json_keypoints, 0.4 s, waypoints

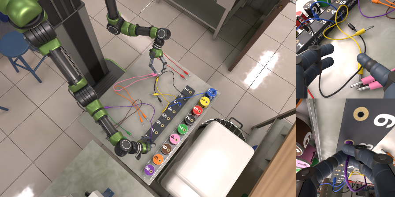R 749 -208 78, 0 53 -85, -94 -28 -17, 0, tips 0 -7 145, 12 4 145, -12 10 147. L 495 178 108, 68 -51 -53, -73 -56 -38, 36, tips 0 27 145, 12 -26 146, -12 -26 147. Base. Camera 856 -362 1369, -21 26 -94, 76 65 1
{"right": {"points": [749.1, -272.1, 179.9, 758.5, -205.5, 80.1, 739.6, -211.1, 76.6], "thumb": [0.0, -6.5, 144.6], "index": [11.5, 3.7, 145.4], "middle": [-11.5, 10.2, 147.0]}, "left": {"points": [413.9, 239.3, 171.3, 474.7, 162.2, 96.8, 515.2, 193.6, 118.2], "thumb": [0.0, 26.7, 145.5], "index": [11.5, -26.1, 146.5], "middle": [-11.5, -25.8, 146.6]}, "base": [0.0, 0.0, 0.000]}

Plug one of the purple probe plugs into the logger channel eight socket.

{"right": {"points": [748.7, -271.4, 187.7, 757.9, -205.0, 87.7, 739.0, -210.6, 84.2], "thumb": [0.0, -0.7, 142.6], "index": [11.5, 2.6, 144.4], "middle": [-11.5, 3.5, 144.8]}, "left": {"points": [413.4, 239.2, 171.9, 474.2, 161.9, 97.6, 515.0, 193.4, 119.1], "thumb": [0.0, 26.9, 145.5], "index": [11.5, -25.5, 146.4], "middle": [-11.5, -25.6, 147.0]}}
